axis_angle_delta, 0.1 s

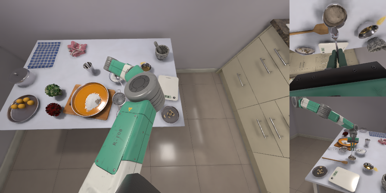R 529 298 157, 48 -42 -77, 67 74 1, 8. Camera 245 33 769, 29 22 -93, 60 -80 0

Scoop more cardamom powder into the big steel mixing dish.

position: 0.0 0.0 0.1; rotation: 0.60 -0.67 0.44 0.1; gripper: 0.5
